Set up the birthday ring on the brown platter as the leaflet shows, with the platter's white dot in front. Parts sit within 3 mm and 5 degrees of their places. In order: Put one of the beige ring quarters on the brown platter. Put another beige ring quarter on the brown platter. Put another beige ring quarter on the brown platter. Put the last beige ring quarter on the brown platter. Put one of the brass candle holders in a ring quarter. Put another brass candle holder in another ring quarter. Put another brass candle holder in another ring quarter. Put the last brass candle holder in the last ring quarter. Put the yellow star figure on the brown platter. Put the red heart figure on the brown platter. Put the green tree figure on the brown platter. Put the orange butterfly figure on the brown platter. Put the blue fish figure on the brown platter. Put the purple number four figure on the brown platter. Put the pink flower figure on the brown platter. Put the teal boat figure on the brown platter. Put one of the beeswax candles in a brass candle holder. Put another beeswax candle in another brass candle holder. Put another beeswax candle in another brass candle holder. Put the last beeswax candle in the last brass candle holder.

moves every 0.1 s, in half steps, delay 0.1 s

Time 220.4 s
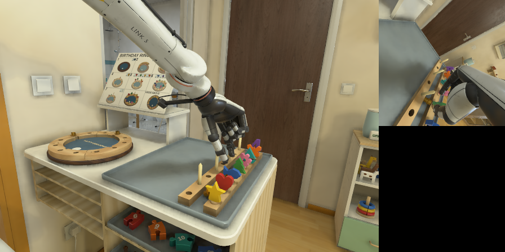C513 R532558408532593482552499586018t521539676i522595678m509562605r486557594l469556585e437451320

hold
R503520498500498500500
R505538496500496500500
R505546494
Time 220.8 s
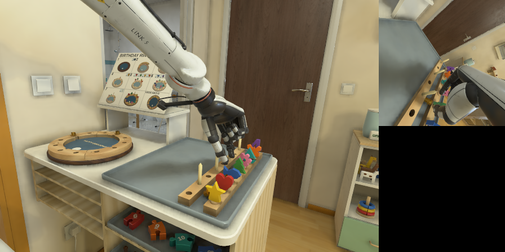C513 R532562408533593482550499586018t521539676i522595678m509562605r486557594l469556585e438451321

R504542495
R503538498
R503532498
R502518496
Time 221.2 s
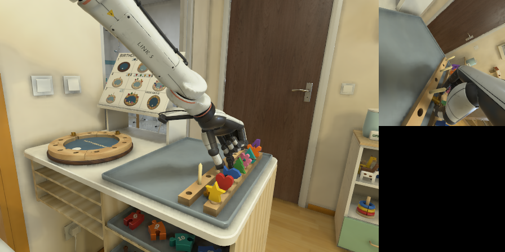C513 R533571408533593482550499587018t521539676i522595678m509562605r486557594l469556585e441453324

hold
hold
hold
R503500498
R503504498
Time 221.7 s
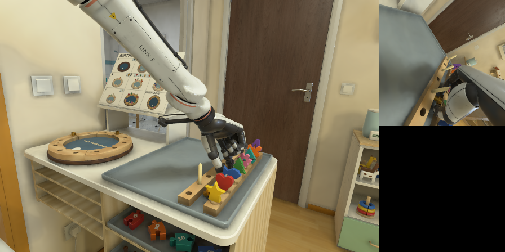C513 R532571408533593483550498587018t521539676i522595678m509562605r486557594l469556585e442453324

R503508498
R505510496
R505508496
R502504496
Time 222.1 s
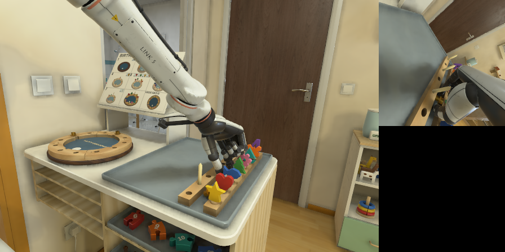C513 R533573408533593483550499587018t521539676i522595678m509562605r486557594l469556585e443453325

R503498498
R503498498t501500501
hold
hold
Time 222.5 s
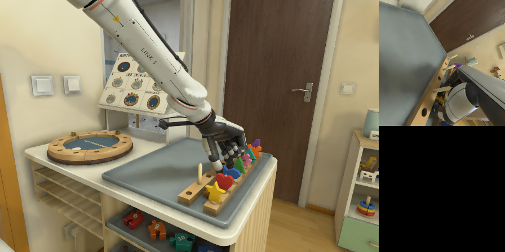C513 R533573408533593482550499587018t521540677i522595678m509562605r486557594l469556585e443453325

Rt501499500
hold
Rt501502500i500497500
R500498497t501505500i500494500
R500496497
Rt500505500i500494500
Rt500504500i500494500
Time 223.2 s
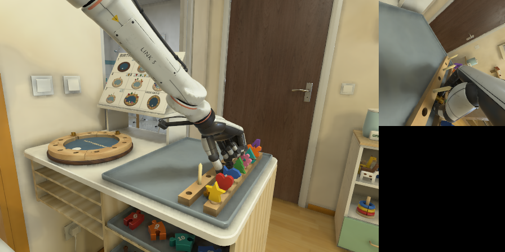C513 R533573408533593483550498587011t521544677i522590678m509562605r486557594l469556585e442453325

Rt500500499i500498499
Rt500504499i500495498m500500499r500500499l501500499
Rt501509497i501491497m500500495r500500496l501500496
Rt501512497i501490497
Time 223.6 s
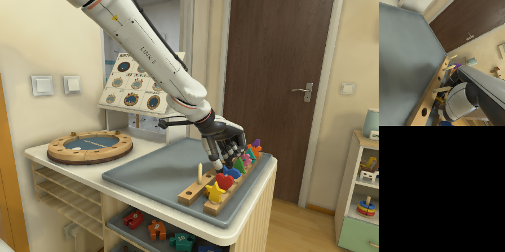C513 R533573408533593483550498587010t521543676i522587678m509562605r486557594l470556584e442453325

Rm500500495r500500496l501501496
Rt501511497i502490497m500500496r500500496l501501496
Rm500500496r500500496
Rm500500496r500501496l500501497
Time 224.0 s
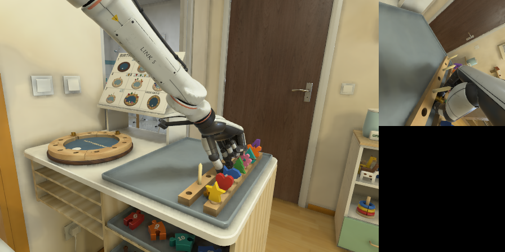C513 R533573408533593483550498587008t521545676i522586678m509562599r486557588l470557579e442453325

R501494502m500500496r500501496l500501497
R500488507m500500496r499501496l500501497
R501482512m500500496r499501496l500501497
R502478513m500500496
